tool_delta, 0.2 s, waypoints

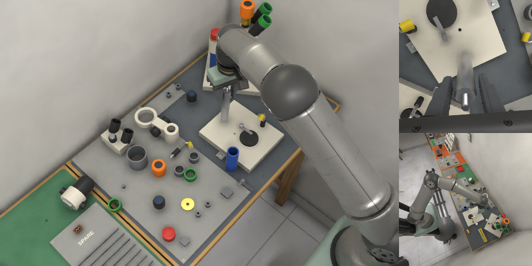R 85 982 797, 0 100 0, -90 0 -44, 34. Base. Camera 1118, 1 83 56, 100 -1 0

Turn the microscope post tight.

R499500501500500490500 B500500500
